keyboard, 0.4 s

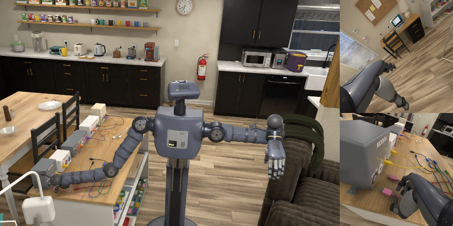R -676 1184 1331, -35 93 9, 24 0 97, 8, tips 18 30 107, 18 63 108, 6 43 74, -10 40 66, -21 39 59. L 487 725 995, 0 100 0, 12 0 99, 96, tips 15 12 123, 21 -106 124, 4 -106 125, -13 -107 122, -28 -104 102. Base. Camera 1198, 2 42 91, 100 -4 0

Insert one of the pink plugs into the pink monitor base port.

R> a5 f16 w1 x1
